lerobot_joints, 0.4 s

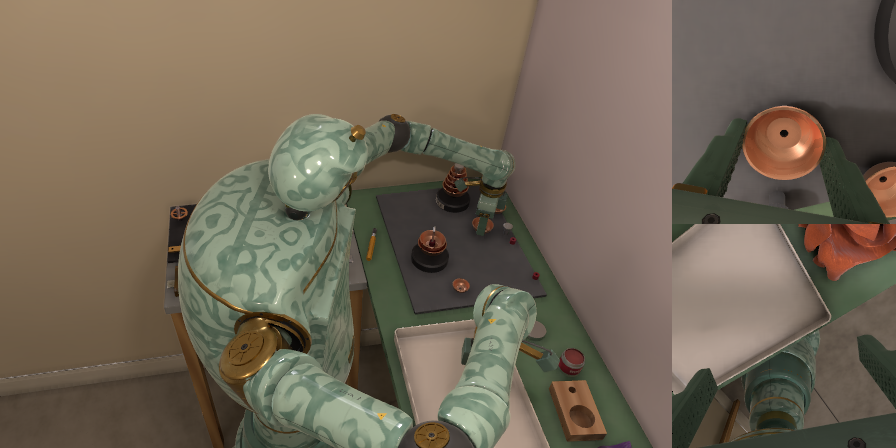R joints 119 33 -107 115 -101 94 -131, 395 -116 263, 0 0 -100, 0 -100 0, 110. L joints 49 68 -58 71 105 -89 16, 433 552 34, 0 0 -100, 18 98 0, 57. Torso joints 392. Base. Camera 247 -686 1168, -14 71 -69, 98 19 0
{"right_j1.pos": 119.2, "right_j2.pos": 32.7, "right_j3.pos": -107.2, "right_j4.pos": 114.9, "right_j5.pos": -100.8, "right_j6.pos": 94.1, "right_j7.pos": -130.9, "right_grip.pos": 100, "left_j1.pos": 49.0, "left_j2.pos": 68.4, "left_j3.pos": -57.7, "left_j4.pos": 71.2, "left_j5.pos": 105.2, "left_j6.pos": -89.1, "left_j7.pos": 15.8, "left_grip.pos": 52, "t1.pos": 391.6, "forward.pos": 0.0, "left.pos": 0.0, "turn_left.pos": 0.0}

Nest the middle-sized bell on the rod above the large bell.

{"right_j1.pos": 119.2, "right_j2.pos": 32.8, "right_j3.pos": -107.2, "right_j4.pos": 115.0, "right_j5.pos": -100.8, "right_j6.pos": 94.1, "right_j7.pos": -130.9, "right_grip.pos": 100, "left_j1.pos": 49.9, "left_j2.pos": 73.4, "left_j3.pos": -57.4, "left_j4.pos": 80.3, "left_j5.pos": 108.0, "left_j6.pos": -92.7, "left_j7.pos": 21.9, "left_grip.pos": 48, "t1.pos": 391.6, "forward.pos": 0.1, "left.pos": -0.1, "turn_left.pos": 0.0}
